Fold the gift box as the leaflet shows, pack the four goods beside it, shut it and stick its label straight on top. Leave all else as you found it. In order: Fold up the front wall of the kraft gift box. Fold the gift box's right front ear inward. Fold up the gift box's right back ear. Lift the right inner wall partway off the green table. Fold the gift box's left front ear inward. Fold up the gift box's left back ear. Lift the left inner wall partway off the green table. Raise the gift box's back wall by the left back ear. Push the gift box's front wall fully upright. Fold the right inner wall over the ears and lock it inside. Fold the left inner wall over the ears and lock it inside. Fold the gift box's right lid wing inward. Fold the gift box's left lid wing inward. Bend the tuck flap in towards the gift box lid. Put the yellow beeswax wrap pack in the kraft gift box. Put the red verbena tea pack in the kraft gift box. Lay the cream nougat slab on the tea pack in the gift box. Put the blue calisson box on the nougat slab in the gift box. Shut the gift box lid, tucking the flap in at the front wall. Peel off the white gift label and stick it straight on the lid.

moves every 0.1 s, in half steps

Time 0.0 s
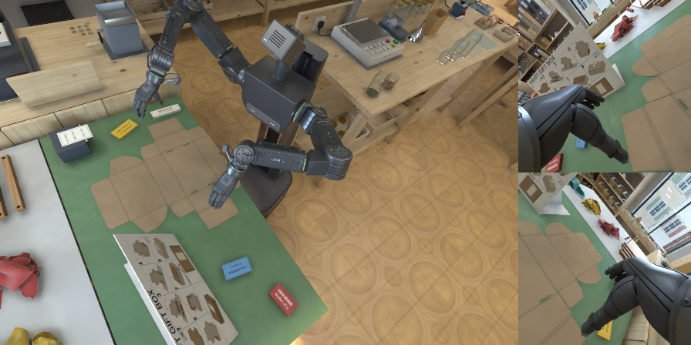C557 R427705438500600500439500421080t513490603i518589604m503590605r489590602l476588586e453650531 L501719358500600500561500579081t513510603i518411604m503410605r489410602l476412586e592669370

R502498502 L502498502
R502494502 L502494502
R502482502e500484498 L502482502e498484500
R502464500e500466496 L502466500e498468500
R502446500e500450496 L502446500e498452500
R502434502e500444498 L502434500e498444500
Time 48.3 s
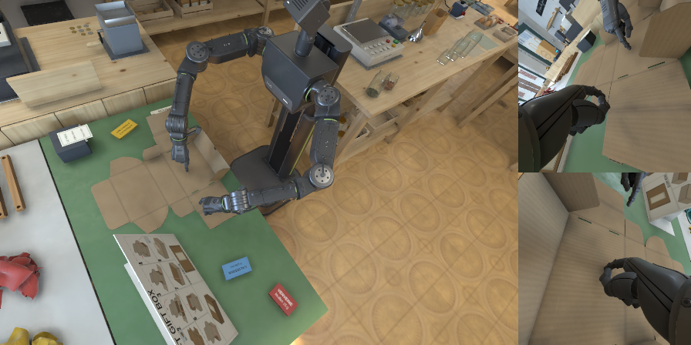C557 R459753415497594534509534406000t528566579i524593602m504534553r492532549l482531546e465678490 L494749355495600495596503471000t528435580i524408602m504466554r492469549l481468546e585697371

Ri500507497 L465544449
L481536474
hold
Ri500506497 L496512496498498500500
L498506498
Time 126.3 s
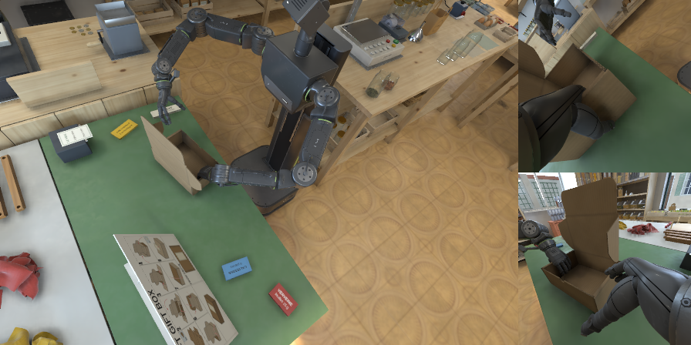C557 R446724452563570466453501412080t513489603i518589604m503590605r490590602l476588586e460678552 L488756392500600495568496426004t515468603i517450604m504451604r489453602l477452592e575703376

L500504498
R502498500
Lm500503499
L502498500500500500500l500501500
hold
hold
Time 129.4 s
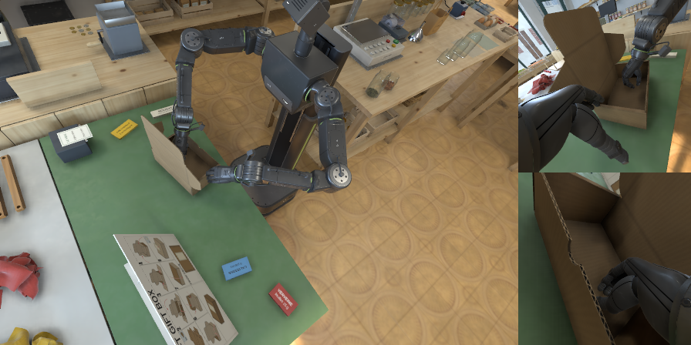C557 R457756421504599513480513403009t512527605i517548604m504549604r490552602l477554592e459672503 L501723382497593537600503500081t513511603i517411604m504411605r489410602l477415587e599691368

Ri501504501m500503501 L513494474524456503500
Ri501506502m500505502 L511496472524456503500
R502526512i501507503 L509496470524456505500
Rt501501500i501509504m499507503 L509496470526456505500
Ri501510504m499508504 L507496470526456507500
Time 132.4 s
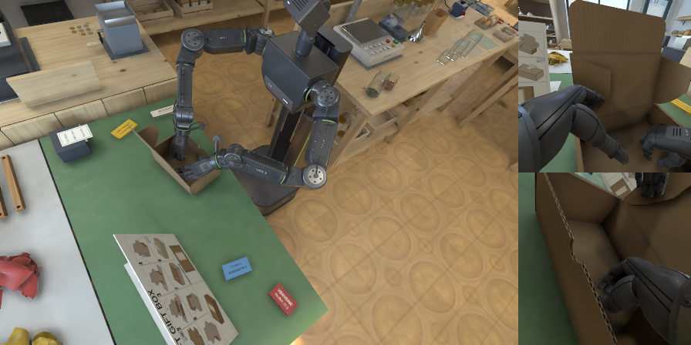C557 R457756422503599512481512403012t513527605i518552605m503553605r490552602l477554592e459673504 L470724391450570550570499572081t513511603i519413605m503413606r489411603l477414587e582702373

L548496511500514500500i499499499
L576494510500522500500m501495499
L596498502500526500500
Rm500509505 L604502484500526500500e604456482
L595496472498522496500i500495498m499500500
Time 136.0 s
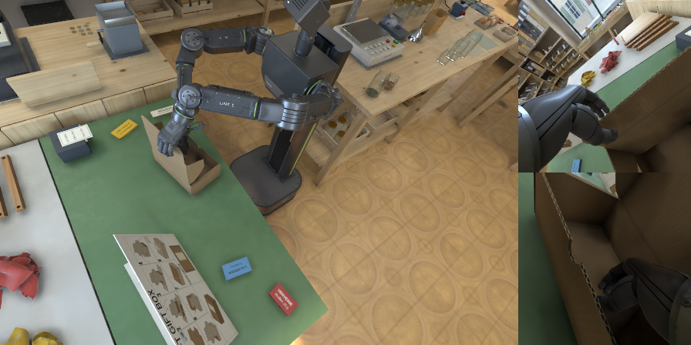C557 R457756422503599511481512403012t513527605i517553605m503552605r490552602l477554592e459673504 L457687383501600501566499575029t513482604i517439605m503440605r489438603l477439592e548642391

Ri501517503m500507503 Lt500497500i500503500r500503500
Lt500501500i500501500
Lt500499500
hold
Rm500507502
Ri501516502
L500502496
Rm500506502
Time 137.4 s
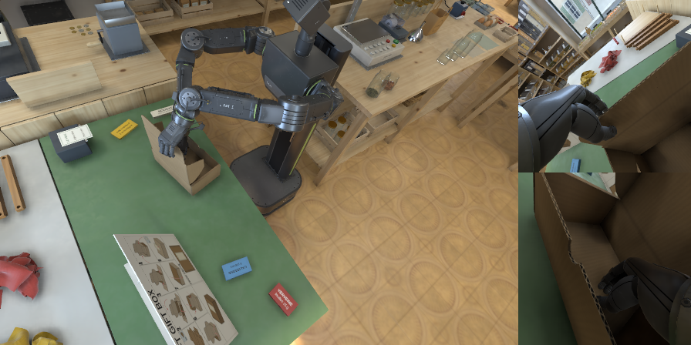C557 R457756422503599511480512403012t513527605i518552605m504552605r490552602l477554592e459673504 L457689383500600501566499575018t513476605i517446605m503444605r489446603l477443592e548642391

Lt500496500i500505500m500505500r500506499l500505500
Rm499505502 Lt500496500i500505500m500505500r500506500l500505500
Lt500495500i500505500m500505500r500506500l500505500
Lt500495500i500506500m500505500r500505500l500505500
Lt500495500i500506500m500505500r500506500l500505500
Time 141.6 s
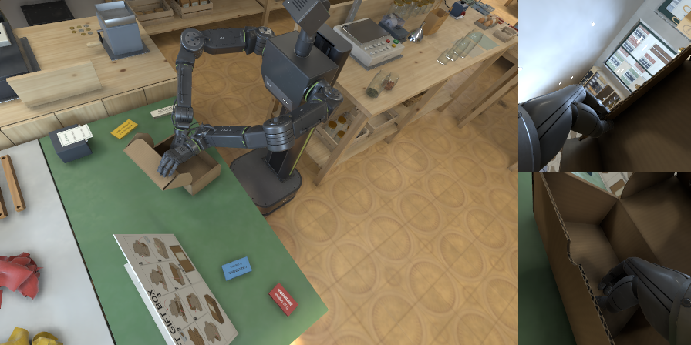C557 R457756421504599511481512403011t513527605i518551605m503551605r490552602l477554592e459673504 L449711373451567445545574550003t513466604i518450607m503450606r488451604l477457592e543662388

L523434524516498486500t500502500m500499500r500499500l500498500e528440489
L525420527520498484500t500502499i500499500m500498499r500498499l500499499e534428491
L529412531524500481500t500503500i500497500m500497500r500497500l500497500e536422495
L535408535522500480500t500507501i500492500m500494500r501493499l499492500
Ri502516503 L547404539518500486500t500513501i499484498m500490500r501491499l500487501
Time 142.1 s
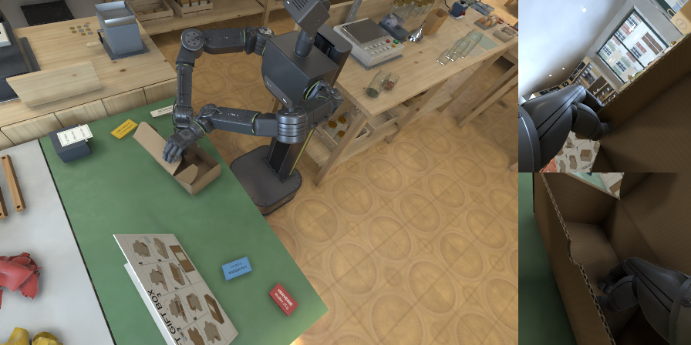C557 R457756421504599511480512403012t513527605i518552605m504552605r490552602l477554592e459673504 L455697379458578453551562559009t513470604i518451607m503446606r488448604l477453592e550649386

R502524510 L561416527512500488500t500516501i500484498m500489499r501488499l498483500
R502500510 L576458490510502490500t500511500i500490498m501493499r501492499l500487500e575460468
R502472508 L589502452512504488500i500496499l500491500e591486452
R502436506m500499500 L596536422512504488500l501496500e605508442
R502398502m500498499 L602550410514504488500e609518444
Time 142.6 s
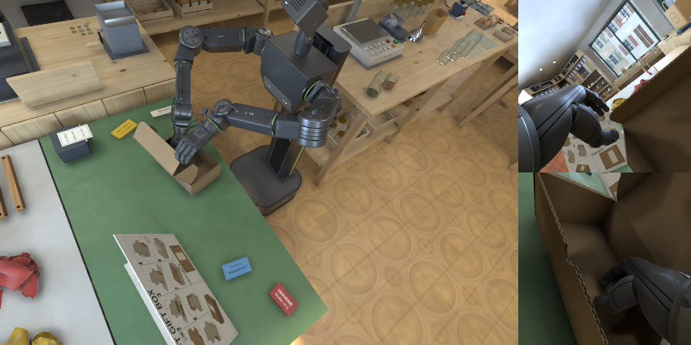C557 R457751422504599514481514403020t513527605i519566608m503554606r490552602l477554592e459671505 L470691375465585462558552563035t513484604i518437606m504436605r490437602l477435592e565642379

R506372504i499491498 L606554408514504488500
R510368512500504500500i498486497m500498499 L606556410514504486500
R521386524498516500500i498486497 L604560410512504486500e613558456
R529412533496528502500 L600562408512504486500e613564464
R535446541494538504500e505444536 L600562406512504486500e613572472
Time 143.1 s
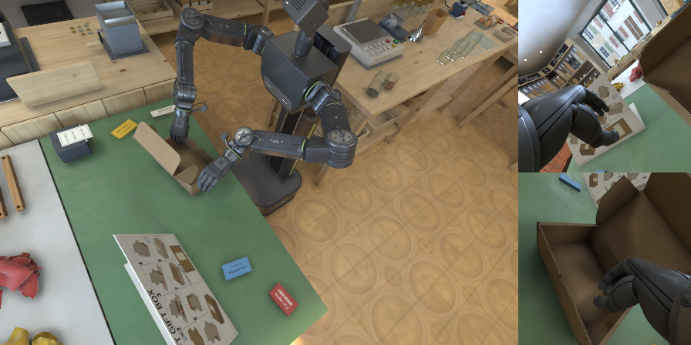C557 R460729426504599512472513405012t513527605i517552605m504552605r490552602l477554592e458657512 L491702357472591470564541565035t513484604i517437606m504436605r490437602l477435592e588650370

R541472545492542504500e505458530 L602560406514504488500e608560484
R543490547492544504500 L602560406514504488500e600554492
R543500549492546504500 L602560408514504488500e592554498
R543504549492546504500 L600560408512504486500
R541504547490546504500 L600558408512504486500
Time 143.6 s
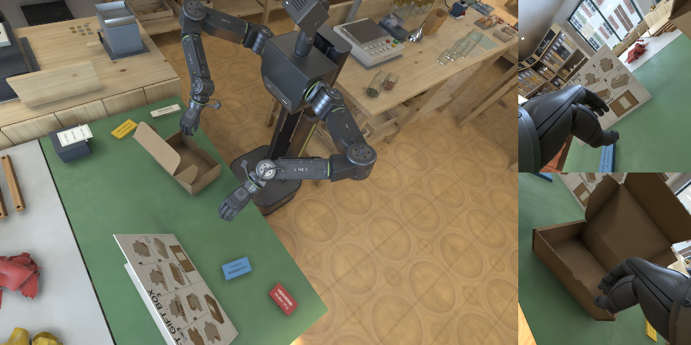C557 R468727434503600506444507417011t513527605i517552605m504552605r490552602l477554592e459652518 L510714338480596480569529566035t513484604i517437606m504436605r490437602l477435592e608661368

R539502543490544504500 L602560406512502486500
R533502537492538504500 L602560408512502488500
R527502529494532504500 L602558408512504488500
R519502524496522504500 L600558408512504488500e534532507
R512502516498514502500 L600558406512504488500
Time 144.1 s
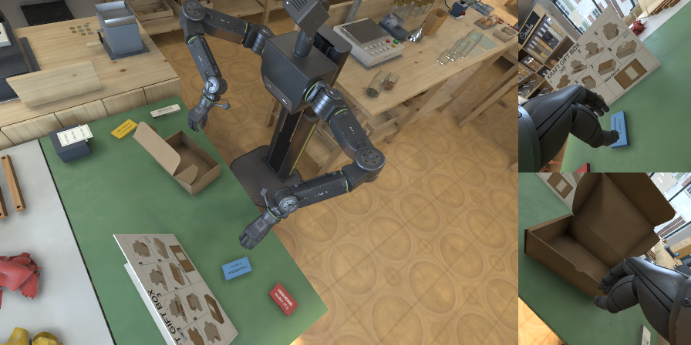C557 R473728440501600500427501432011t513527605i517552605m503552605r490552602l477554592e458653519 L530726320488599489573516567035t513484604i517437606m504436605r490437602l477435592e619667370

L600558406512504488500
L600558406510504488500
L598556408510504488500
L596556410510504486500
L590550416510504488500
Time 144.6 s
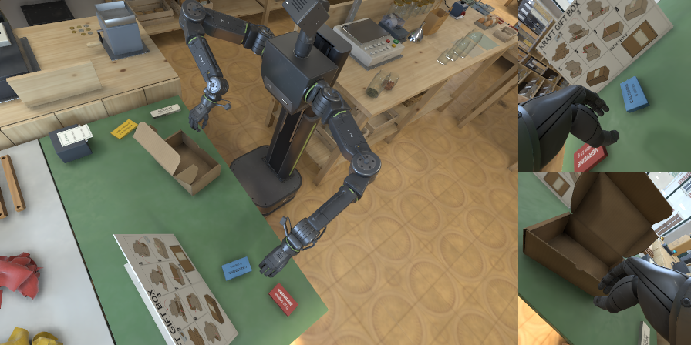C557 R474728441501600500426501433011t513527605i517552605m504552605r490552602l477554592e458653519 L548737303495600497575506566035t513484604i517437606m504436605r490437602l477435592e618672369

L577544430508504490500
L559532449506504492500
L537520469
hold
hold
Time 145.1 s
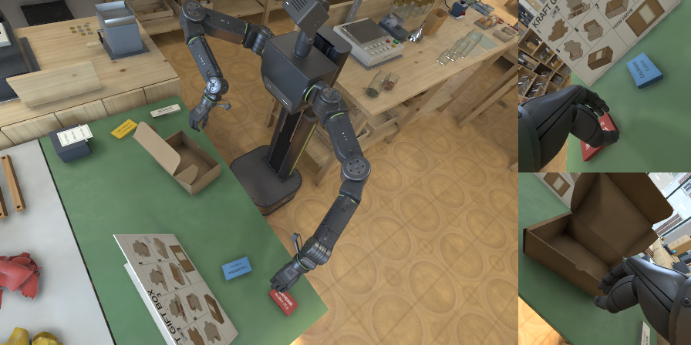C557 R474728441501600500426501433011t513527605i517552605m504552605r490552602l477554592e458653519 L559744293501600501577499564035t513484604i517437606m504436605r490437602l477435592e612677368

hold
hold
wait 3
R502498504 L500496506
R502498508 L502494508
L502492508
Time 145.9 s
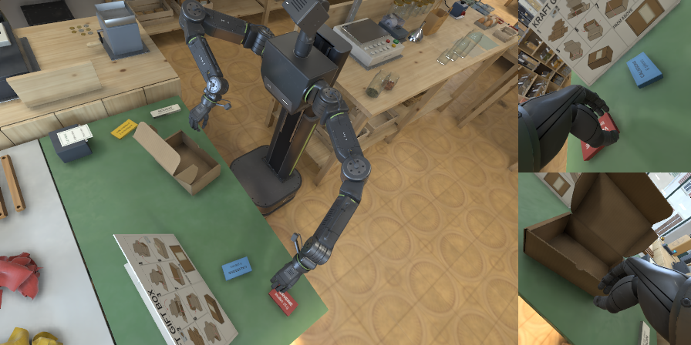C557 R474728441501600500426501433011t513527605i517552605m504552605r490552602l477554592e458653519 L559744293501600501577499564035t513484604i517437606m504436605r490437602l477435592e612677368

R502498508
hold
hold
L500498504
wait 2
B506503504
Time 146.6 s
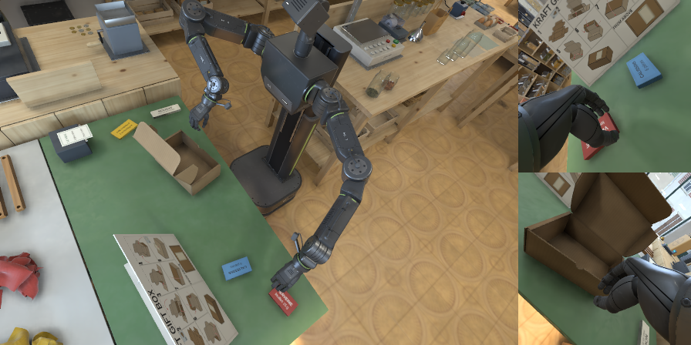C557 R474728441501600500426501433011t513527605i517552605m504552605r490552602l477554592e458653519 L559743294501600501577499564035t513484604i517437606m504436605r490437602l477435592e613676368

B518509512
B529516519
B533518522
B528515518
B516508510
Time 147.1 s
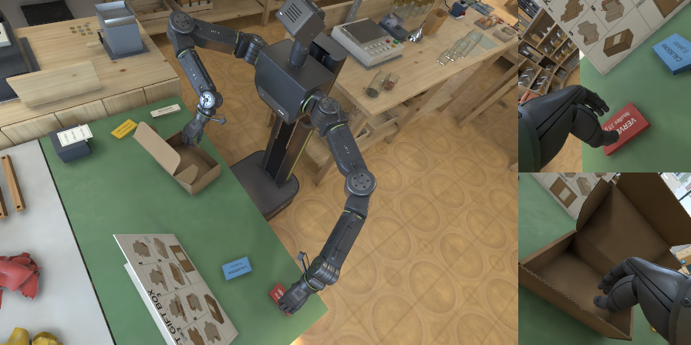C557 R471728420501600501430502429011t513527605i517552605m503552605r490552602l477554592e451653498 L565745278501600502573498569035t513484604i517437606m504436605r490437602l477435592e614676357

hold
hold
hold
hold
R498504490
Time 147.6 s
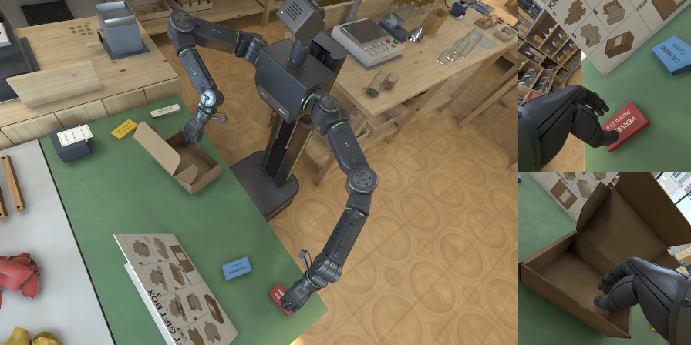C557 R472727421501600500430501428011t513527605i517552605m504552605r490552602l477554592e450653497 L566743279501600501572499569035t513484604i517437606m504436605r490437602l477435592e615676356

hold
hold
hold
hold
hold
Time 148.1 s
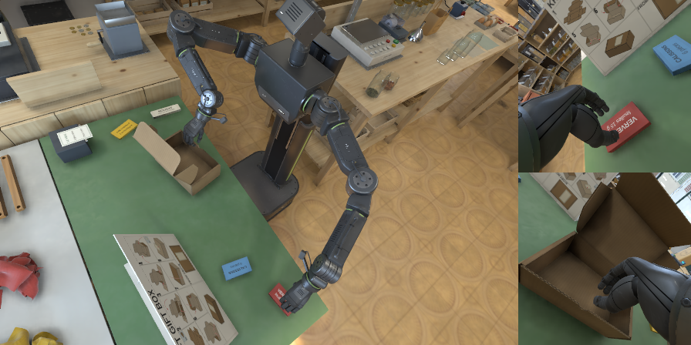C557 R471727420501600500430501428011t513527605i517552605m504552605r490552602l477554592e450653497 L566743278501600501572499569035t513484604i517437606m504436605r490437602l477435592e615676356

hold
hold
hold
R474502519500508500500t500498500i500501500m500501500r500501500l500501500
R447506533500518500500t500493500i500507500m500507500r500507500l500507500
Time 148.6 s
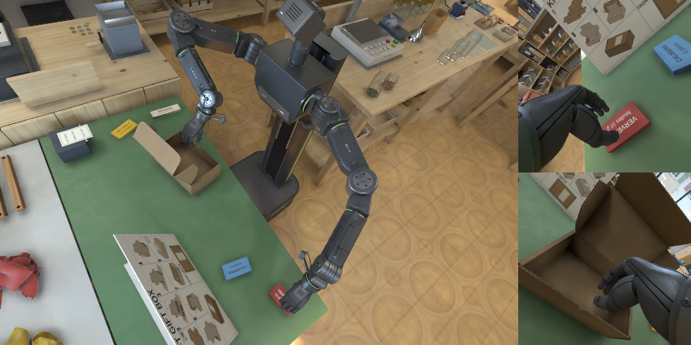C557 R470728421501600500429501430013t513527605i517552605m503552605r490552602l477554592e450653497 L566743278501600501572499569035t513484604i517437606m504436605r490437602l477435592e615676356

R413510552500530500500t500487500i500512500m500512500r500508500l500510500
R389514564500538500500t500483500i500516500m500516500r500512500l500515500e492514572
R378514573500542500500t500482500i500518500m500518500r500515500l500515500e494514580
R372516575500544502500t500481500i500518500m500518500r500520500l500515498e498514572
R370516577500546502500t500485500i500515500m500515500r500518500l501511497e499518570
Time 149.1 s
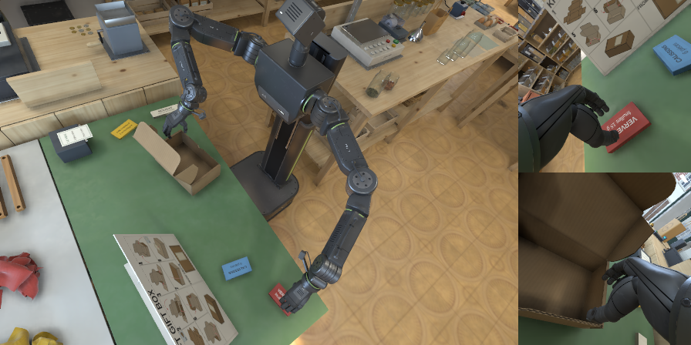C557 R448731433501600500413501450061t513503605i517577606m503576605r490574603l476575591e449656511 L566743278501600501572499569035t513484604i517437606m504436605r490437602l477435592e615676356

R368516577500546502500l501507497e501518562
R368516577500546502500e503516550
R368516573500548502500e501526544
R373516565500550502500l500501500e499534528
R379518557500552502500
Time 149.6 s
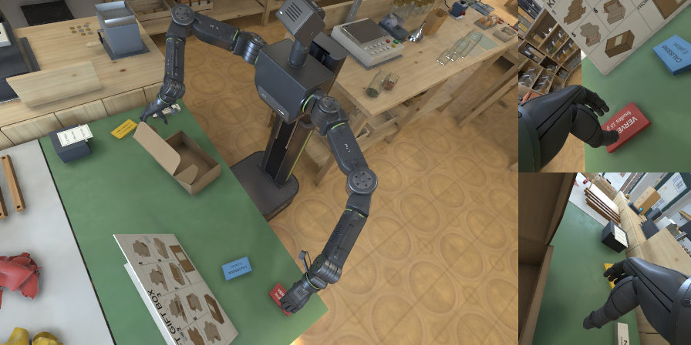C557 R422734446501600500402501480074t513496605i517583605m503582605r490582603l477581589e449660522 L566743278501600501572499569035t513484604i517437606m504436605r490437602l477435592e615676356

R389518544500552502500
R395518534500552502500l500501500
R404518522500552502500l499502499
R410518516500552502500
R414518510500554502500
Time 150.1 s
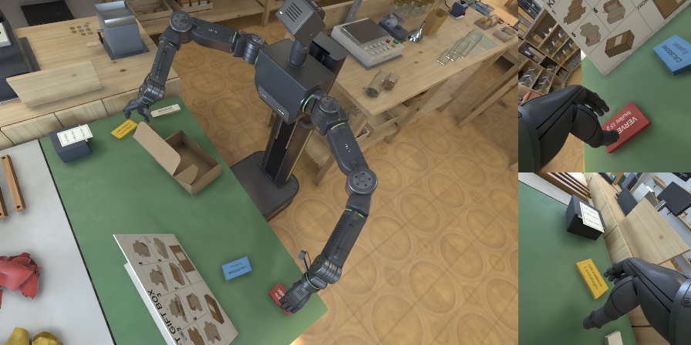C557 R402738452501600500401501515074t513496605i517583605m503582605r490582603l477581589e448665518 L566743278501600501572499569035t513484604i517437606m504436605r490437602l477435592e615676356

R418518506500554502500e494518420
R422518504500552502500l500502499e498516416
R428514502500548502500e500518412
R440512499500540502500
R454508499500530502500
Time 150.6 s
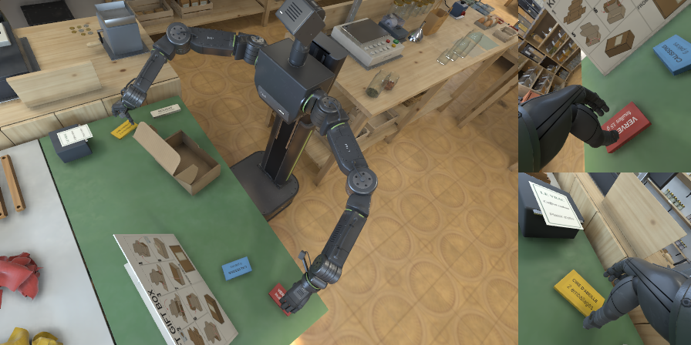C557 R388741453501600500411501546074t513496605i517583605m503582605r490582603l477581589e447668504 L566743278501600501572499569035t513484604i517437606m504436605r490437602l477435592e615676356

R474506499498520502500
hold
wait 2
R500498502500500500500
hold
hold
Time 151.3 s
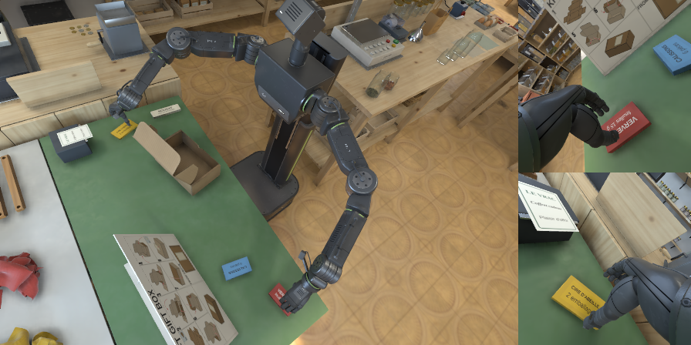C557 R385742453500600500414500551074t513496605i517583605m503582605r490582603l477581589e448670499 L566743278501600501572499569035t513484604i517437606m504436605r490437602l477435592e615676356

Lt500503500i500497499m500498500r500497500l500497500
Lt500509500i500492499m500492500r500491500l500492500
Lt500514500i500487500m500487500r500486500l500487499
Lt500516500i500484500m500484500r500485500l500486497
Lr500489500
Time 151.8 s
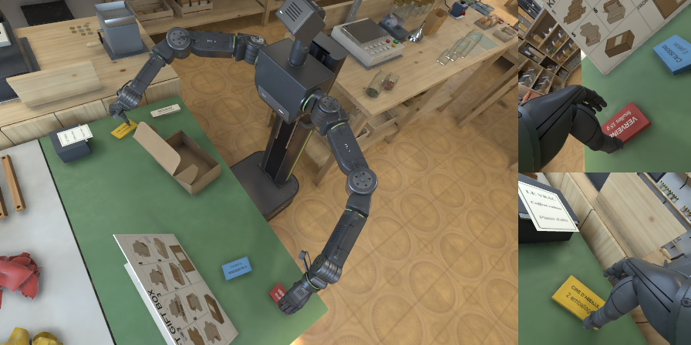C557 R385742453500600500414500551074t513496605i517583605m503582605r490582603l477581589e448670499 L566743278501600501572499569064t513499604i518422605m504422605r490422602l477420590e615676356

hold
hold
hold
R500504502 L500500502
R500520500 L498518502
R500542500 L496536502498500502500
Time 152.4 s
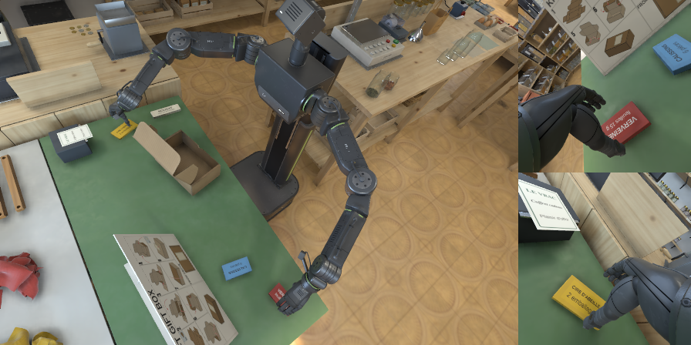C557 R385743452500600500414500551074t513496605i517583605m503582605r490582603l477581589e448671499 L566745278501600501572499569072t513503604i518418605m504418605r490418602l477419589e615676356

R502558498500498500500 L496550502
R502566498 L496554502
R502562500 L498552502
R502554502 L498544504
R500536502 L500530504
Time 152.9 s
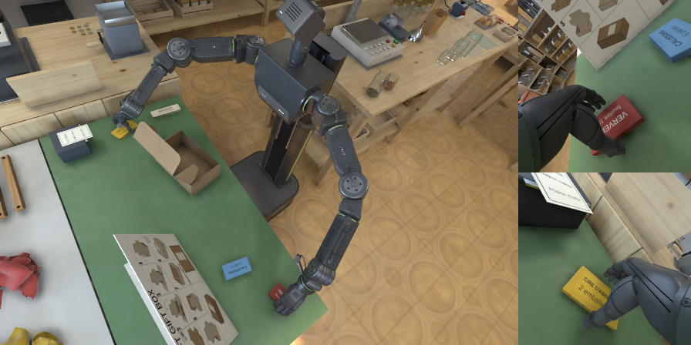C557 R385754452500600500414500551074t513496605i517583605m503582605r490582603l477581589e448678495 L565754278500600500572500569072t513503604i518418605m504418605r490418602l477419589e611682355

L500516504
R500506502
hold
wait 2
Rt500504500i500495500m500495500r500496500l500495502 Lt500494500i500506500m500505500r500505500l500505502
hold
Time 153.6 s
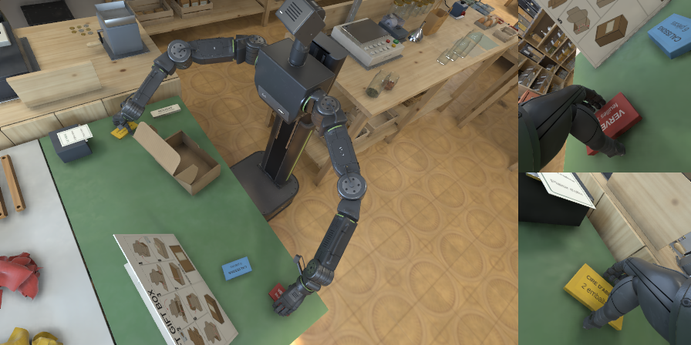C557 R385757452500600500414500551072t513497605i517582605m503582605r490582603l477580590e449680494 L565756278500600500572500569070t513502604i518419605m504419605r490419602l477420590e610683355

Rm500495500l500495502 Lt500494500i500506500m500505500l500505502
Rt500503500i500496500m500495500r500496500l500495501 Lt500494500i500506500m500505500r500505500l500505501
Rt500503500i500496500m500495500r500496500l499495500 Lt500494500i500506500m500505500r500505500l499505500
Rt500503500i500496500m500495500r500496500 Lt500494500i500506500m500505500r500505500
Rt500503500i500496500m500495500r500496500l500497500 Lt500495500i500506500m500505500r500505500l499503500
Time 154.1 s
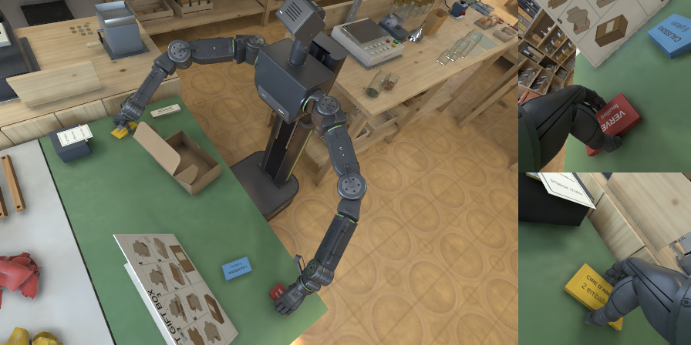C557 R385757452500600500414500551059t513502605i517574605m503574605r490575603l477570592e449680494 L565756278500600500572500569053t513494604i517428605m504427605r490427602l477429592e610683355

Rt500503500i500496500m500495500r500496500l500496500 Lt499500500i500501500m500505500r500505500l500505500
Rt500503500i500496500m500495500r500496500l500495500 Lt500499500m499500500r500506500l500503500
Rt500503500i500496500m500498500r500496500 Lt500493500i500502500r500500499
Rt499498500i500495500m500501500r500496500l500496500 Lt500486500i500505500m500500499r500500499
Rt499500500i501500500m500499500r500494500l500501500 Lt500485499i500507500m500503499r500502500
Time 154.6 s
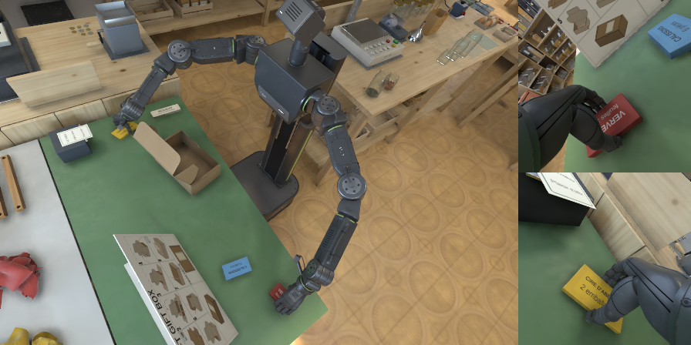C557 R385757452500600500414500551054t513503605i517570605m503570605r490570603l477565592e449680494 L565756278500600500572500569052t513493604i518429605m503428605r489429602l477433592e610683355

Rt500505500i500499500m500498500 Lt500487499
Rt501512500i500498500m500497500 Li500508500m500504500
Rt500514500i500494500m500497500r500498499
hold
Ri500493499m500495499r500497499l500499500
